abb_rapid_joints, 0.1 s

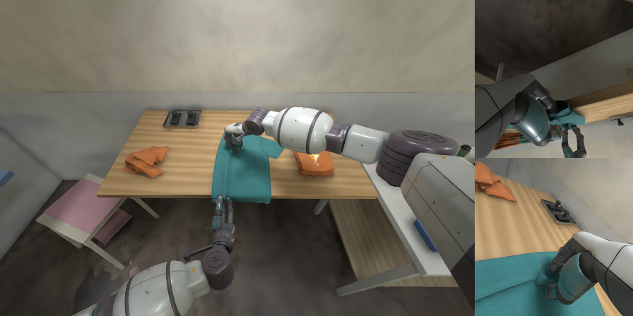R joints 91 27 -90 78 60 -39 21, 841 18 33, 4 3 -100, 77 64 5, 26, tips 21 35 153, 30 81 155, 6 81 154. L joints 30 35 -64 119 -46 -63 -84, 553 59 18, 96 7 27, -27 26 93, 25, tips 21 -36 153, 30 -80 154, 6 -81 154. Torso joints 488. Base. Head 0 48. Camera 191 0 671, 67 0 -74, 0 -100 0
T_ROB_R: MoveAbsJ [91.3,27.3,-90.1,78.2,60.2,-38.8,20.8], vmax, fine, tool0;
T_ROB_R: g_MoveTo 26.4;
T_ROB_R: Set_thumb [21.5,34.6,153.3];
T_ROB_R: Set_index [29.6,81.4,155.1];
T_ROB_R: Set_middle [5.8,81.4,154.4];
T_ROB_L: MoveAbsJ [29.6,34.7,-64.4,118.7,-46.0,-63.0,-84.0], vmax, fine, tool0;
T_ROB_L: g_MoveTo 24.5;
T_ROB_L: Set_thumb [21.4,-35.6,153.4];
T_ROB_L: Set_index [29.9,-80.1,154.4];
T_ROB_L: Set_middle [5.7,-80.9,154.2];
Set_torso [487.7];
Set_base [0.0,0.0,0.0];
Set_head [0.0,47.9];

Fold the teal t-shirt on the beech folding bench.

T_ROB_R: MoveAbsJ [92.1,27.8,-89.5,79.4,60.6,-40.0,21.0], vmax, fine, tool0;
T_ROB_R: g_MoveTo 27.2;
T_ROB_R: Set_thumb [21.6,34.5,153.6];
T_ROB_R: Set_middle [5.8,81.7,154.1];
T_ROB_L: MoveAbsJ [27.7,35.1,-64.9,120.2,-48.0,-63.8,-83.7], vmax, fine, tool0;
T_ROB_L: g_MoveTo 24.3;
T_ROB_L: Set_thumb [21.4,-35.7,153.3];
T_ROB_L: Set_index [30.0,-80.0,154.4];
T_ROB_L: Set_middle [5.7,-81.3,154.3];
Set_base [0.1,0.0,0.0];
